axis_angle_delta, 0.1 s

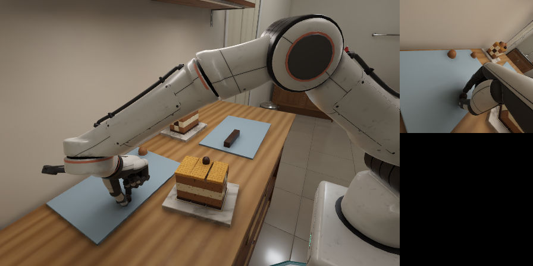R 707 236 33, 0 -1 -100, 51 -86 1, 7, tips 21 47 177, 24 89 179, 8 62 105, -14 57 94, -30 55 85. Base. Camera 261 506 509, 46 -75 -47, -85 -52 -1

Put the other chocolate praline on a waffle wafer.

position: 0.0 0.0 0.0; gripper: 0.3; thumb: 0.1 0.3 -0.2; index: 0.0 -0.3 -0.2; middle: 0.0 0.0 -0.3; ring: 0.0 0.0 -0.2; little: 0.1 0.0 -0.2
base: 0.0 0.0 0.0
